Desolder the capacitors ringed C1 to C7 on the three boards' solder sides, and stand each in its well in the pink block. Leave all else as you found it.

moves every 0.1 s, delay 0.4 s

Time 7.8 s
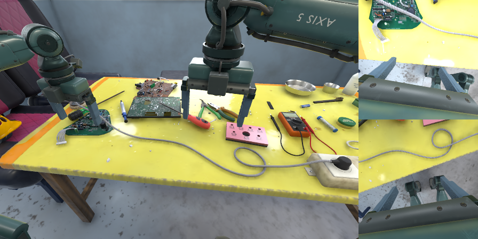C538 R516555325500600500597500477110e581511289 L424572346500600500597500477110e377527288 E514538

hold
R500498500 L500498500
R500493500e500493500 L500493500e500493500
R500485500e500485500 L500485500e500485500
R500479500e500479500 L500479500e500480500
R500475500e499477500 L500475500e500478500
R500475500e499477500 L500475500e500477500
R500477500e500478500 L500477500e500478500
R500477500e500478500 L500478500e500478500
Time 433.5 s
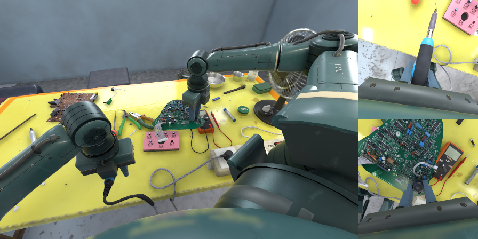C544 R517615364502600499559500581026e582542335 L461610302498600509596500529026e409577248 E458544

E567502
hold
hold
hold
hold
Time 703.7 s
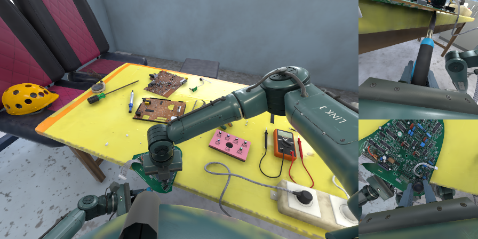C545 R488641315501600500599499515026e555554324 L472671312589534531532500405027e408612234 E490545

hold
hold
hold
hold
hold
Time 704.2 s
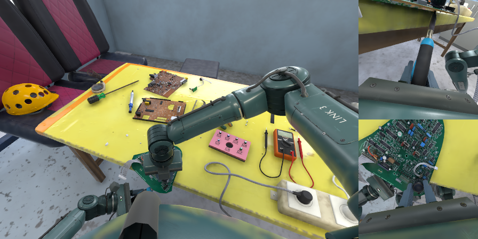C545 R488641315501600500599499515026e555554324 L472671312589534531532500405027e408612234 E490545

hold
hold
hold
hold
hold
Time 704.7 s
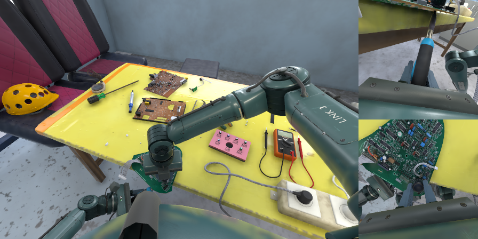C545 R488641315501600500599499515026e555554324 L472671312589534531532500405027e408612234 E490545

hold
hold
hold
hold
hold
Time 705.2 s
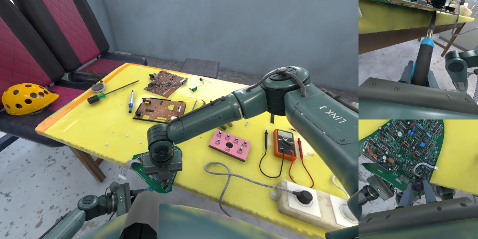C545 R488641315501600500599499515026e555554324 L472671312589534531532500405027e408612234 E490545

hold
hold
hold
hold
hold
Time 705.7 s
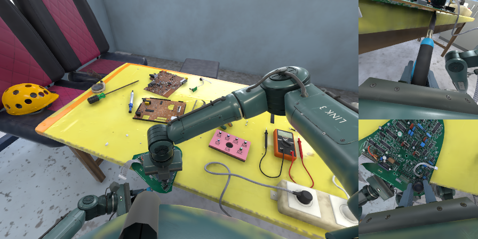C545 R488641315501600500599499515026e555554324 L472671312589534531532500405027e408612234 E490545

hold
hold
hold
hold
hold
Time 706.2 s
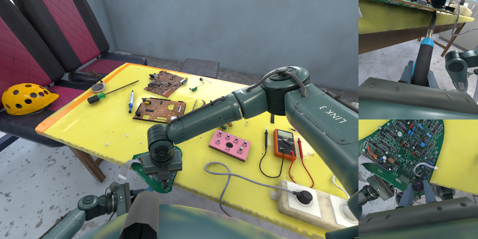C545 R488641315501600500599499515026e555554324 L472671312589534531532500405027e408612234 E490545

hold
hold
hold
hold
hold
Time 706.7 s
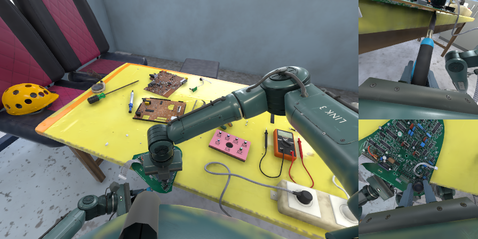C545 R488641315501600500599499515026e555554324 L472671312589534531532500405027e408612234 E490545

hold
hold
hold
hold
hold
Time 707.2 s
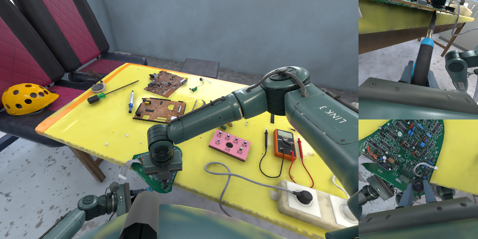C545 R488641315501600500599499515026e555554324 L472671312589534531532500405027e408612234 E490545

hold
hold
hold
hold
hold
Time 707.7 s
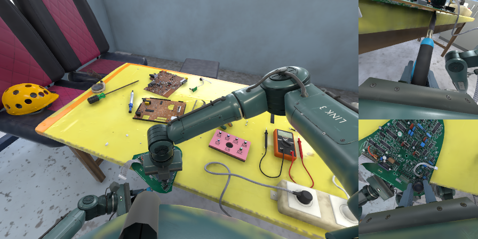C545 R488641315501600500599499515026e555554324 L472671312589534531532500405027e408612234 E490545

hold
hold
hold
hold
hold
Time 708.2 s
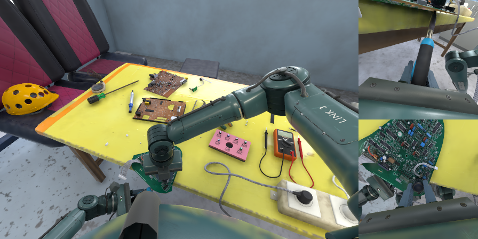C545 R488641315501600500599499515026e555554324 L472671312589534531532500405027e408612234 E490545

hold
hold
hold
hold
hold
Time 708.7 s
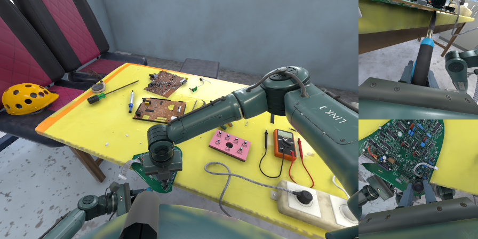C545 R488641315501600500599499515026e555554324 L472671312589534531532500405027e408612234 E490545

hold
hold
hold
hold
hold
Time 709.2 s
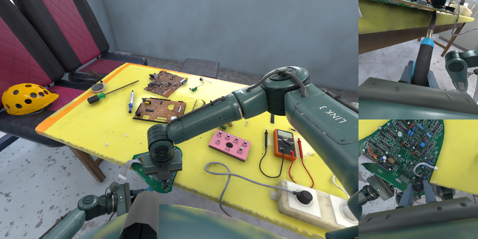C545 R488641315501600500599499515026e555554324 L472671312589534531532500405027e408612234 E490545

hold
hold
hold
hold
hold
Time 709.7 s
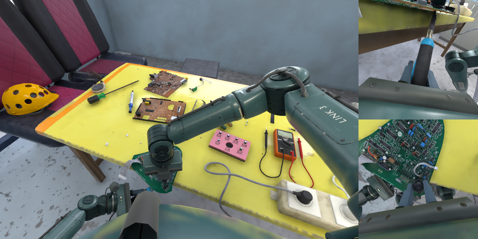C545 R488641315501600500599499515026e555554324 L472671312589534531532500405027e408612234 E490545

hold
hold
hold
hold
hold
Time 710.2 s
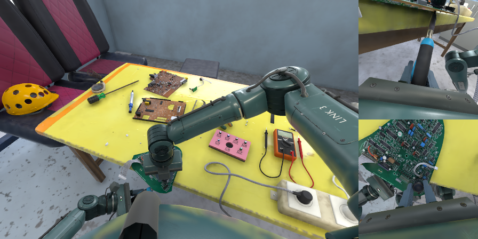C545 R488641315501600500599499515026e555554324 L472671312589534531532500405027e408612234 E490545

hold
hold
hold
hold
hold
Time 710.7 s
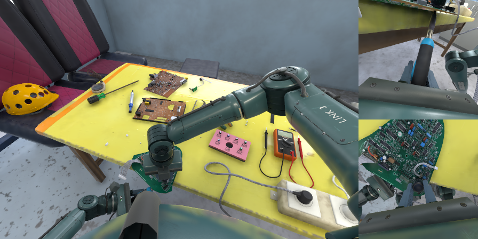C545 R488641315501600500599499515026e555554324 L472671312589534531532500405027e408612234 E490545

hold
hold
hold
hold
hold
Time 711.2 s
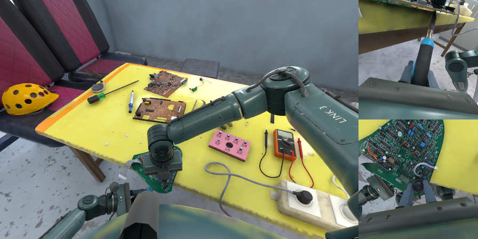C545 R488641315501600500599499515026e555554324 L472671312589534531532500405027e408612234 E490545

hold
hold
hold
hold
hold
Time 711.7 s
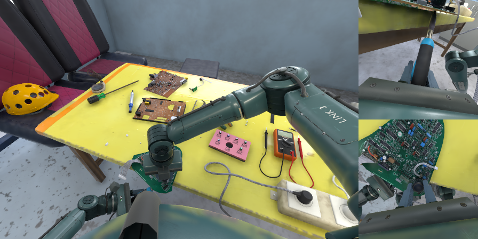C545 R488641315501600500599499515026e555554324 L472671312589534531532500405027e408612234 E490545

hold
hold
hold
hold
hold
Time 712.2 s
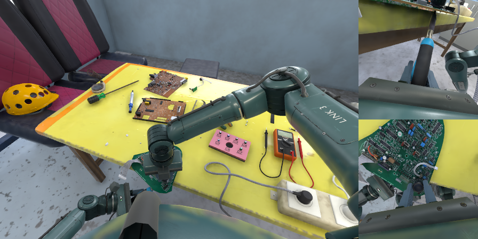C545 R488641315501600500599499515026e555554324 L472671312589534531532500405027e408612234 E490545

hold
hold
hold
hold
hold
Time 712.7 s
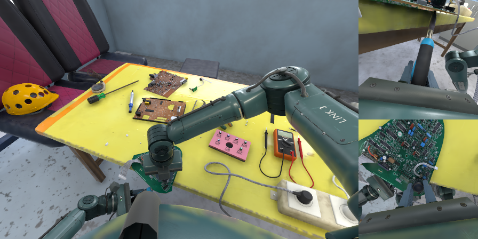C545 R488641315501600500599499515026e555554324 L472671312589534531532500405027e408612234 E490545

hold
hold
hold
hold
hold
